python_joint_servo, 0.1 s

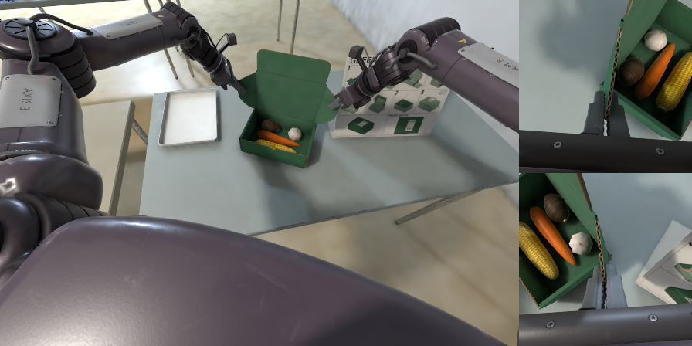R joints 95 22 -99 62 -56 14 78, 683 -47 999, 28 41 -87, 84 -54 1, 3. L joints 98 46 -112 61 -46 34 61, 682 280 981, 31 -50 -81, -85 -53 0, 3. Torso joints 746. Base. Camera 120 23 1440, 47 16 -87, 32 -95 0
right.servo_j([1.651, 0.382, -1.725, 1.087, -0.978, 0.240, 1.366])
right.gripper.move(0.003)
left.servo_j([1.705, 0.794, -1.957, 1.069, -0.796, 0.591, 1.069])
left.gripper.move(0.003)
torso.move(0.746)
base.move(0.000, 0.000, 0.000)

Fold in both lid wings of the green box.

right.servo_j([1.631, 0.416, -1.689, 1.170, -0.979, 0.135, 1.495])
right.gripper.move(0.000)
left.servo_j([1.688, 0.864, -1.902, 1.182, -0.785, 0.459, 1.180])
left.gripper.move(0.000)
